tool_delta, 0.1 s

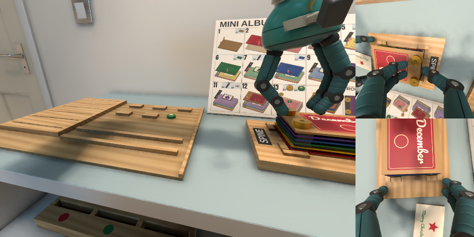R 354 122 222, -35 93 13, 26 -3 96, 114, tips 0 -66 146, 12 65 147, -12 65 146. L 192 71 248, 23 97 -5, -94 24 24, 29, tips 0 24 145, 12 -22 146, -12 -22 146. Base. Head 30 21. Camera 1018, 0 36 93, 100 0 0

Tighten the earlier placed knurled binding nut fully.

R498500504499499499497t500502501i500501500m500500500 L482499501500497486501t500500500i500499500m500500500 B500500500 E500500
